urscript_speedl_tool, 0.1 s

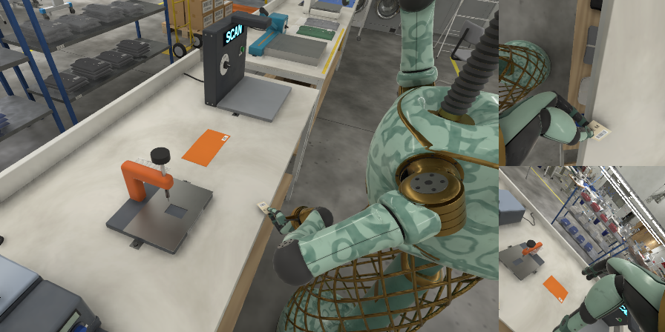R 145 110 620, 0 100 0, -93 0 36, 81, tips 13 -10 103, 18 89 104, 3 90 105. L 112 646 517, -54 21 81, -12 -98 17, 0, tips 13 -34 104, 14 -44 105, 5 -37 62. Camera 659, 5 67 74, 100 -8 0

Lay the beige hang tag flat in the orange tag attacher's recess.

speedl(in_tool([0.000, 0.000, 0.000, 0.00, 0.00, 0.00]), a=5) # right
rq_move(0) # right
set_thumb([0.000, 0.000, 0.000]) # right
set_index([0.000, 0.000, 0.000]) # right
set_middle([0.000, 0.000, 0.000]) # right
speedl(in_tool([0.025, 0.075, -0.006, 0.14, 0.31, -0.21]), a=5) # left
rq_move(255) # left
set_thumb([0.000, 0.000, 0.000]) # left
set_index([0.000, 0.000, 0.000]) # left
set_middle([0.000, 0.000, 0.000]) # left
